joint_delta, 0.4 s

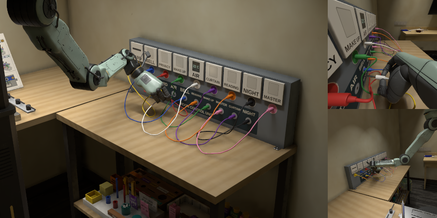R joints -29 36 56 -49 -95 141, 729 142 868, 55 -13 -82, -22 -97 0, 0, tips 21 43 128, 25 68 131, 8 54 76, -14 51 67. Torso joints 666. Camera -502 -1263 1620, 60 70 -39, 76 -66 0

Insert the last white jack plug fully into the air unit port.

R481567364516492598500t505525485i505475483m500500500r500500500
